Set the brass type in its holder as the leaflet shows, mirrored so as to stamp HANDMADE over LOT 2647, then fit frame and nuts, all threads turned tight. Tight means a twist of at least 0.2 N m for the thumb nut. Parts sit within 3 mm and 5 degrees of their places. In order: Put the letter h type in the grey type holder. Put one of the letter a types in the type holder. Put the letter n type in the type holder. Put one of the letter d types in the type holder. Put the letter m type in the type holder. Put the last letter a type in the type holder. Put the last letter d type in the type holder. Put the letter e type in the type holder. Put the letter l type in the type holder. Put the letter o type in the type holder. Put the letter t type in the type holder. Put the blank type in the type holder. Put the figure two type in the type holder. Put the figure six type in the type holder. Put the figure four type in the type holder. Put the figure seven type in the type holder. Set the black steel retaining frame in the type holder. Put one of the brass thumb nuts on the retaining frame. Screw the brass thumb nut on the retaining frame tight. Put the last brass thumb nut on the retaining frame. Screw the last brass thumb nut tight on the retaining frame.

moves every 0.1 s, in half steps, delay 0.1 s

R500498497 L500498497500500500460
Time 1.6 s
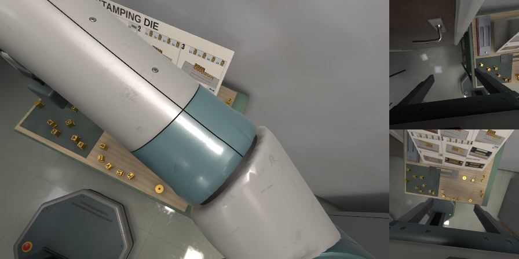C569 R464601291501600500592499460128e526547233 L361615374500600500591500460128e285560337

R511504500 L507504490500498500460
R528512504499500501500 L522516479497496500460
R561526509496500501500 L549536462494490503460
R596540517493500504500 L578558440491484503460
R627554521491500505500 L602576424487478504472
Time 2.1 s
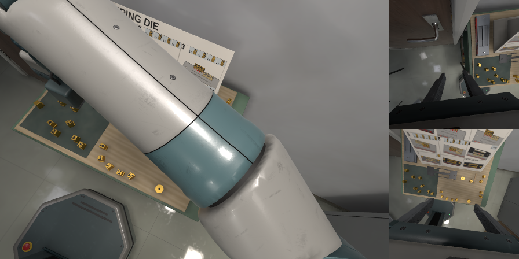C569 R472604292500600498592500460128e528551231 L367620370499600497593500464043e290562339

R645562526490500504500 L616586413486476502500e591530530
R651566526490500504500 L622590408484474504500
R653566526490500504500e518548481 L623592406486474502500
R653566526490500504500e512542492 L621592406486474502500
R655566528490502504500e505538506 L618588409486476502500
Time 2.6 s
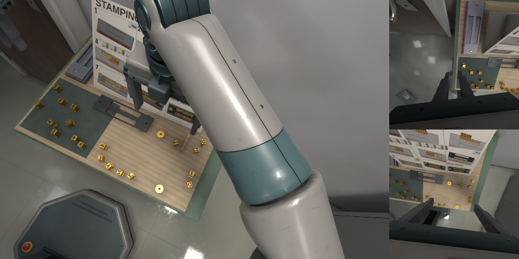C569 R501617298495599490592501460128e533562225 L391638353498599488598500480026e309569345

R653566529489502502500e498534521 L602578418487478501500
R649564528490500501500 L580562436490482501500
R629554524492500500500 L552540456492488500500
R601542517494500500500 L528520477
R565526511
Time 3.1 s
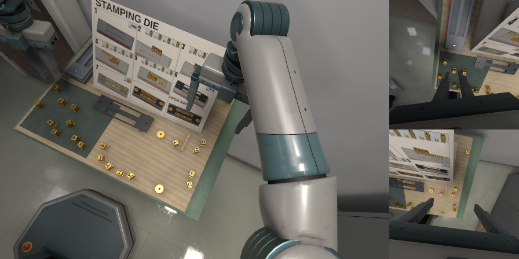C569 R527628303492598483591501460128e533567228 L406649342498598481600501491026e322575346

R532512505499500499500
hold
hold
R500498500
hold
hold
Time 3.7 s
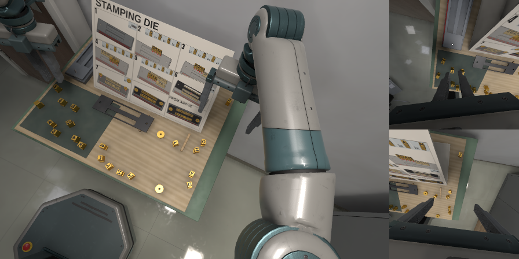C569 R533631304492598482591500459128e532569231 L407650341498598480600500492026e324576346

hold
hold
R493494498 L494496497
hold
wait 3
B500499500
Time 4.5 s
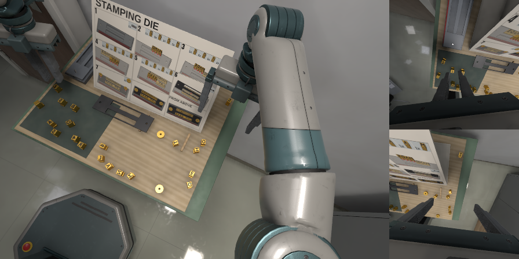C569 R533630304492598482591500459128e532569231 L407650341498598480600500492026e323576346

B501493499
B503480496
B505466494
L509498495501500501500 B506455492
B507446490
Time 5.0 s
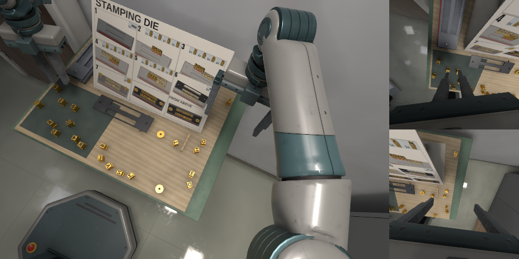C569 R543630300492598482591499458128e545569225 L417650338499598480600499491026e338576343

B508441489
B508440489
B507444490
B506450491
B505459492
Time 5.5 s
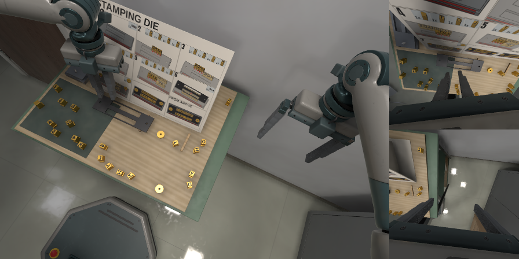C569 R576631285491598482589500455128e571569212 L451650327497598480599500487026e367576337

B504471494
B502485497
hold
hold
hold
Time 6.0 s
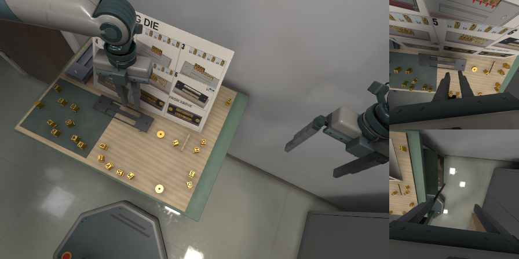C569 R589630278491598483588500453128e583569205 L466650322497598480599500485026e382576333

hold
hold
hold
hold
hold
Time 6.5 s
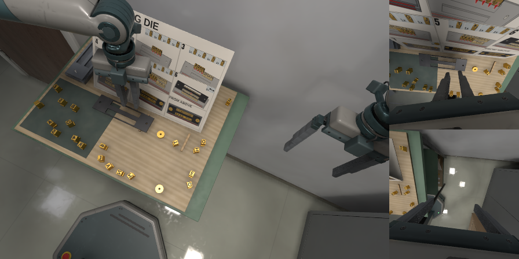C569 R590631277490598482588500453128e584569204 L466650322497598480599500485026e383576333

hold
hold
hold
R496500502500498500460
R486504515504490498460
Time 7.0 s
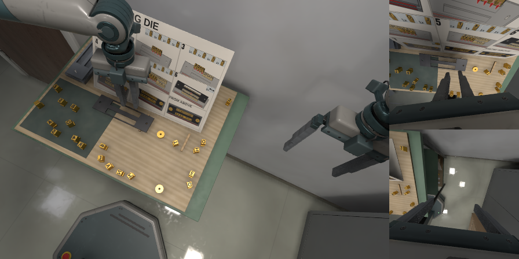C569 R589630278491598482589500453128e583569204 L466650322497598480599500485026e383576333

R473514535507476496460
R453528568514454494460
R434542597520434494460
R419552622524420495478
R413558635528412496500e467532579
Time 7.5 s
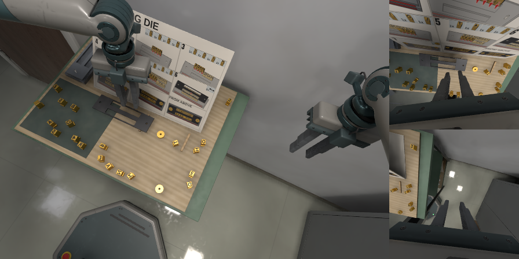C569 R584635286496599487596500472034e582571210 L466650322497598480599500485026e383576333

R408562639530410500500e463534580
R407562640531408505500
R409564642531408507500
R409566642530408509500
R410568640529410513500
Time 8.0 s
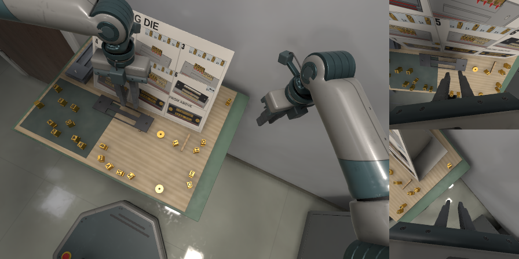C569 R566647313497600504594501533025e575578225 L466650322497598480599500485026e383576333

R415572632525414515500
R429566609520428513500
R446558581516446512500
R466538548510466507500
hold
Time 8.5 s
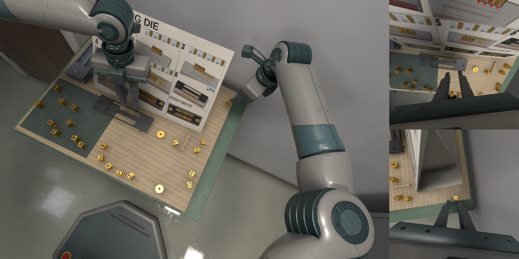C569 R550661339481597513561501579025e559591245 L466650322497598480599500485026e383576333

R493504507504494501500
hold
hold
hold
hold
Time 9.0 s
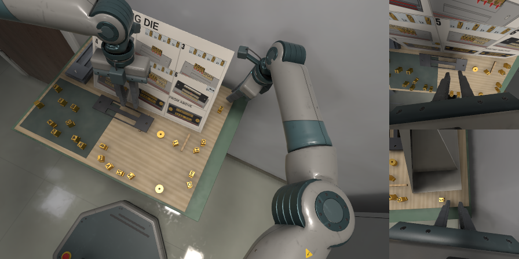C569 R549663341480597514557500582025e558592246 L466650322497598480599500485026e382576333

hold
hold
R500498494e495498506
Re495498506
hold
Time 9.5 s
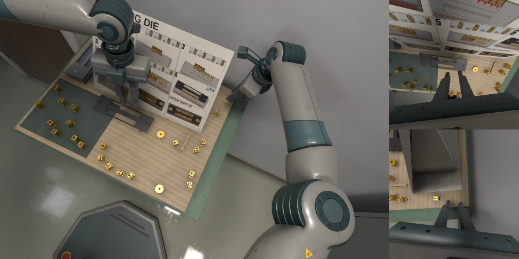C569 R549663341480597514557500582025e559592245 L465650322497598480599500485026e382576333

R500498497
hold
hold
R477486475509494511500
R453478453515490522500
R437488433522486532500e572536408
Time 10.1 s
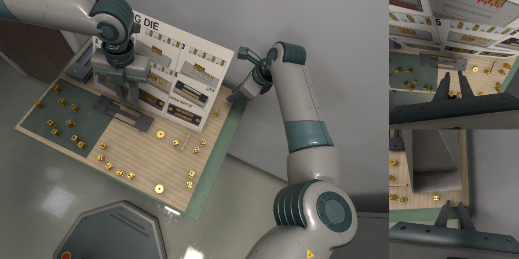C569 R547663340477596516556500583025e563593241 L465650322497598480599500485026e383576333

R433502429522484535500
R450510445518488528500
R468506467
hold
hold
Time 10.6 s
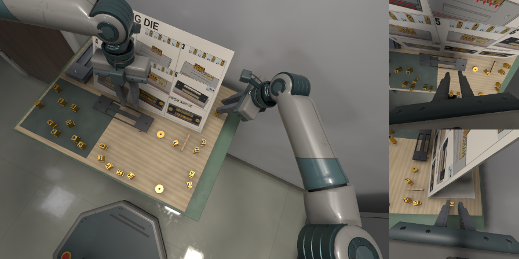C569 R538663329460589524550499587025e571598228 L466649322497598480599500485026e382576333

hold
hold
hold
hold
R496502499
R491508497499498501500
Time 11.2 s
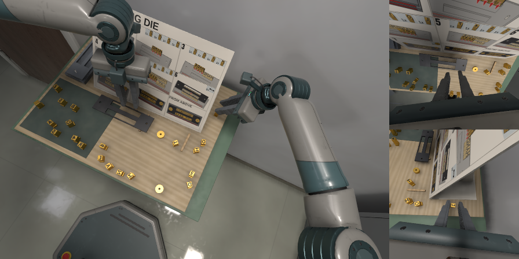C569 R538663329459588524550499587025e572599227 L466650322497598480599500485026e383576333

R491522497
R494536497
R497542497
R500538497
R499528499
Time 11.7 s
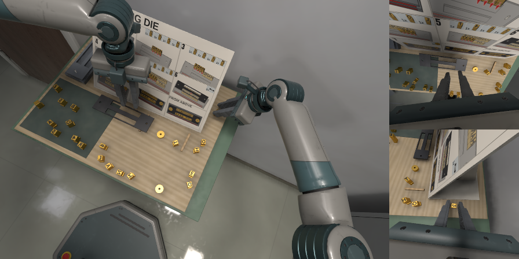C569 R537669329458588523549500587025e571603228 L466650322497598480599500485026e383576333

R499520499
hold
R499504499501500499475
hold
hold
